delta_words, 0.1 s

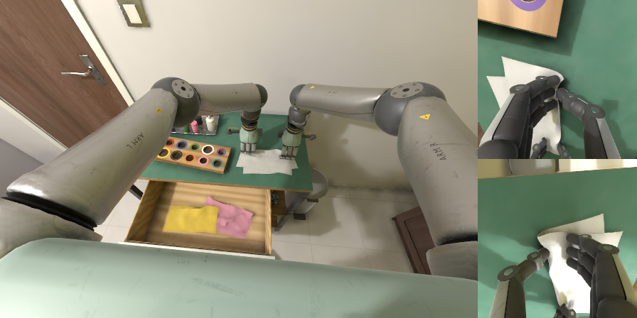R 217 674 488, 0 100 -4, -8 -4 -100, 26, tips 0 -22 144, 23 23 146, 0 22 146, -23 22 146. L 43 667 504, 1 100 0, 10 0 100, 0, tips 0 7 144, 23 -6 145, 0 -11 147, -23 -5 145. Base. Head 5 56. Camera 1492, 0 83 56, 100 0 0

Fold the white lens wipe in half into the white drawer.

R away 3 tipaway 0 close 6t500504499i500497500m500497500r500497500 L open 1t500495498i500499500m500506498r500500500 B500500500
